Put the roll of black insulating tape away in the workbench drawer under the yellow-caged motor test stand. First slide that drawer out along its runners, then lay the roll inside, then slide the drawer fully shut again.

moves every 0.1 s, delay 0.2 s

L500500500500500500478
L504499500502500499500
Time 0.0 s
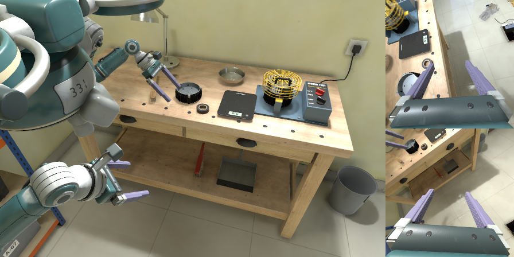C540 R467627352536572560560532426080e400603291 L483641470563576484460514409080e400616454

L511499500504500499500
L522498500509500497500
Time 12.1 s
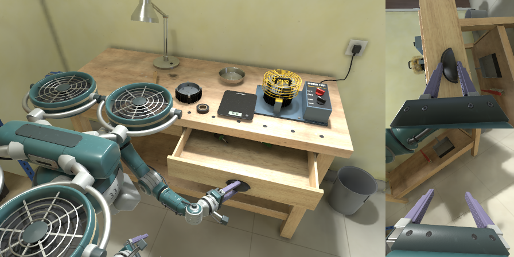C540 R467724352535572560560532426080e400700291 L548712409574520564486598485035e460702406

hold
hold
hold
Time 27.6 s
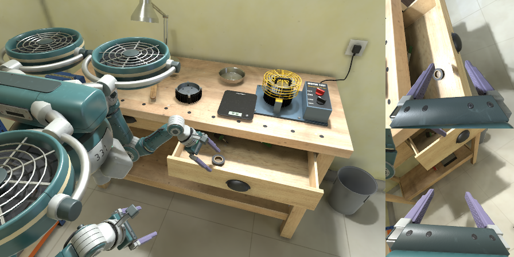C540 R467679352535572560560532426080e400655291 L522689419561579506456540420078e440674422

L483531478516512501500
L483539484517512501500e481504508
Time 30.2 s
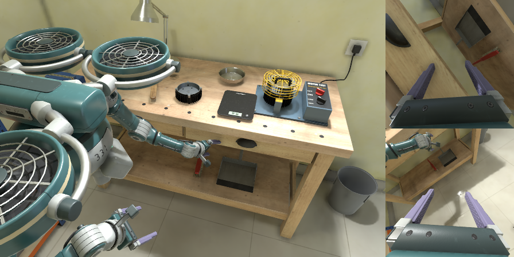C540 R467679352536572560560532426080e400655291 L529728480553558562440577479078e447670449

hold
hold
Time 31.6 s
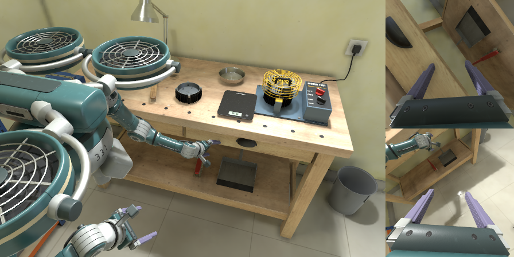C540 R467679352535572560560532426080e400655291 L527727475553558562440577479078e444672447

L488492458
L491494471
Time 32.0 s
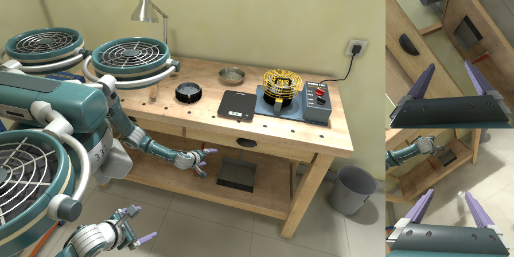C540 R467679352535572560560532426080e400655291 L522724458553558562440577479078e440675440

hold
hold
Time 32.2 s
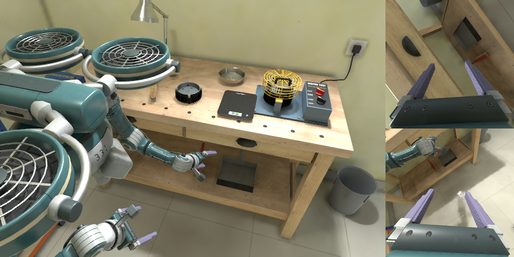C540 R467679352535572560560532426080e400655291 L521723455553558562440577479078e440675439

hold
hold
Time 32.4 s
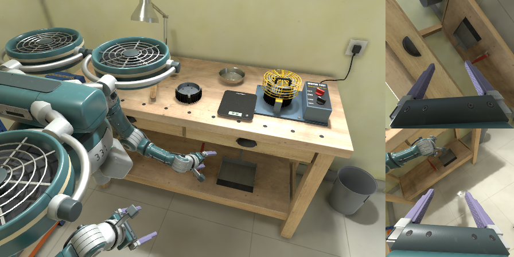C540 R467679352536572560560532426080e400655291 L521723455553558562440577479078e440675439

hold
hold
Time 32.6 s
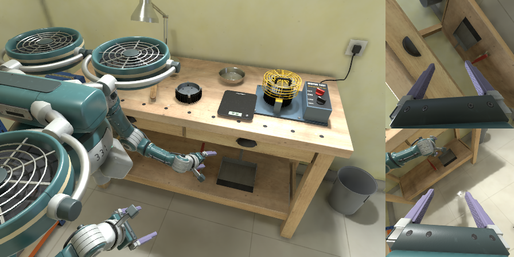C540 R467679352536572560560532426080e400655291 L521723455553558562440577479078e440675439

hold
hold
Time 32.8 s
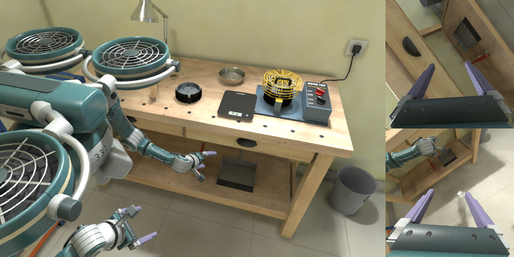C540 R467679352535572560560532426080e400655291 L521723455553558562440577479078e440675439

hold
hold
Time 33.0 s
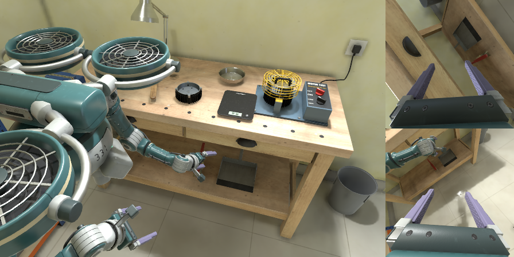C540 R467679352535572560560532426080e400655291 L521723455553558562440577479078e440675439

done
